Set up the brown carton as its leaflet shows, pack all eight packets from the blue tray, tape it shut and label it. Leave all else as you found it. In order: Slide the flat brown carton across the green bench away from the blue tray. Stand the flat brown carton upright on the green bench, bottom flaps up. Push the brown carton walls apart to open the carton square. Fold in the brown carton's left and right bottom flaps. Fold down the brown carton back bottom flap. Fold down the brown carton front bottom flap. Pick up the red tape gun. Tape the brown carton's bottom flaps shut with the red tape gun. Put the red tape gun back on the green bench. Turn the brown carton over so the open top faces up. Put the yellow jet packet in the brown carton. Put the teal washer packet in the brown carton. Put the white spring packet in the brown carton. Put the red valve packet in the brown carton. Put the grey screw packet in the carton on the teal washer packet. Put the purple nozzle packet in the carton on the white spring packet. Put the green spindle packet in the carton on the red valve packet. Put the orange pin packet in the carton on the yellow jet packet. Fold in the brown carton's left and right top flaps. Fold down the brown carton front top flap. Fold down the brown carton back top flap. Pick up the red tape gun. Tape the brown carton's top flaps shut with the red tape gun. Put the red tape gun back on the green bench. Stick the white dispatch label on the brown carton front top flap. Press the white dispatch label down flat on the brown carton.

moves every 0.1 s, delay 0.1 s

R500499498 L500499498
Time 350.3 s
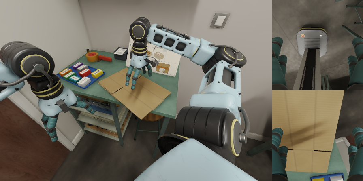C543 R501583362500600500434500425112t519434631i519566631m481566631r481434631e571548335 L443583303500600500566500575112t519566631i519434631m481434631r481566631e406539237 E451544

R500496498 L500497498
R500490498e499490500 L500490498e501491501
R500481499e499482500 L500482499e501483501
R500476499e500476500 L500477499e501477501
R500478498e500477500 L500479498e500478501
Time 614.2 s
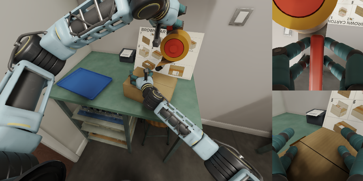C545 R502595379477512597597500523077t519453631i519547631m481546631r481454631e564598268 L534527361548540578413510548015t519515631i519484631m481483631r481514630e442535321 E518546

Rm500504500r500494499 L574513459505500508500i499544463m499545463r499459469
L566523462505500508500i499544463m499545463r499459469
L550538471504500506500i499544462m499545463r499458469e547504488
L532550481503501504500i499545463m499545464r499458469e530512494
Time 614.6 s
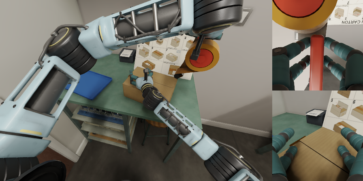C545 R502595379478511597597500523077t519453631i519547631m481546632r481453631e564598268 L558532348543540581412498547015t519515631i519484631m481483631r481514630e464532317 E518546

Rm500505499 L514559492i499544463m499545464r499458469
L502563498i499544463m499545464r499458469
L496563501i499544463m499545464r499458469
Rm500506499 L494560502i499544463m499545464r499458469
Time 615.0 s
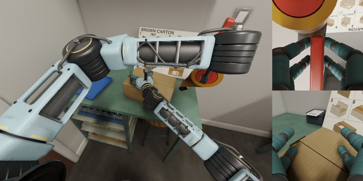C545 R502595379477512597597500523077t519453631i519547631m481546631r481453631e564598268 L563551345542539582412495548015t519515631i519484631m481484631r481514630e466540318 E518546

L490548503500500501500i499544463m499545464r499458469
L485535506501500503500i499544463m499545464r499458469
L486520506504500508500i499544463m499545464r499458469
L490510504506500512500i499544463m499545464r499458469
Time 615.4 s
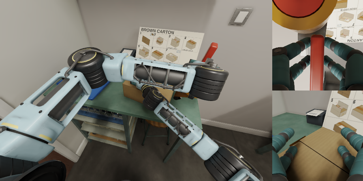C545 R502595379477512597597500523077t519453631i519547631m481546631r481453631e564598268 L560566347542539582413493548015t519515631i519484631m481484631r481514630e463546320 E518546

L494501502506500512500i499545462m499544464r499457467
Rm500506499 L495497501505499510500i499545463m499543466r499456466e505488497
L494492502t499470484i499544464m499541468r499454465e502489498
L493487503501500503500t499470483i499544464m499539469r499453464
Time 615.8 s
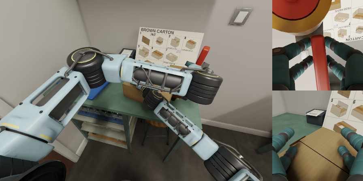C545 R502595379477511597597500523077t519453631i519547631m481546631r481453631e564598268 L558568348538539584414482547015t520515631i519485630m481488629r481519632e463544320 E518546

Rm500507500 L491481504500500500500i499543465m499538470r499453464
L488477505499500498500
L483474507498500495500
Rm500507499 L478472510496500492500
